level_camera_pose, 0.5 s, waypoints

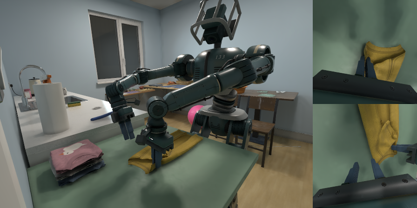R -130 276 599, 26 93 -26, 65 -37 -66, 36. L -15 326 476, -5 100 6, -70 -7 71, 4. Base. Camera 1182, -1 23 97, 100 5 0
R467569400526593474565463434036 L496581369495600506430493571004 B500500500

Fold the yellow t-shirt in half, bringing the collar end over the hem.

R470569396520596479567471432036 L497581368480596520433472569006
